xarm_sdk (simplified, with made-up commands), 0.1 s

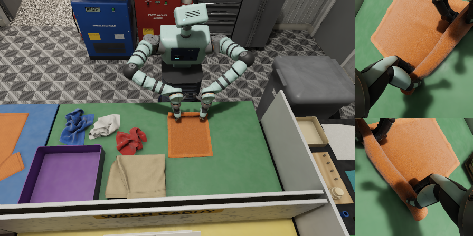R 500 -67 827, -48 -6 -87, 87 11 -49, 7, tips 13 29 104, 17 49 105, 3 50 105. L 499 96 826, -48 6 -87, -87 10 48, 6, tips 14 -31 103, 17 -49 104, 3 -50 104. Base. Camera 1321 -165 1953, -58 7 -81, 6 100 5
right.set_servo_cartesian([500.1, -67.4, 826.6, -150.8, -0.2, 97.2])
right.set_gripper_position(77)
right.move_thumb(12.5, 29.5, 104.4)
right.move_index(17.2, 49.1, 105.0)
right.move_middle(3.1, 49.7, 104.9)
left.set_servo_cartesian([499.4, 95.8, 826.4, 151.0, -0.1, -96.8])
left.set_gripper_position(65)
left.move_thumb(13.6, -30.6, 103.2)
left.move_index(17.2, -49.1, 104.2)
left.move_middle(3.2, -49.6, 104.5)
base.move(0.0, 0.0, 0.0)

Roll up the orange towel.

right.set_servo_cartesian([507.2, -67.3, 826.7, -153.5, 0.1, 97.2])
right.set_gripper_position(100)
right.move_thumb(12.5, 27.5, 104.4)
right.move_index(17.2, 51.0, 105.0)
right.move_middle(3.1, 51.7, 104.9)
left.set_servo_cartesian([506.4, 95.8, 826.6, 153.2, -0.1, -96.8])
left.set_gripper_position(64)
left.move_thumb(12.6, -29.6, 103.2)
left.move_index(17.2, -50.1, 104.2)
left.move_middle(3.2, -51.6, 104.5)
base.move(-0.1, -0.1, 0.0)
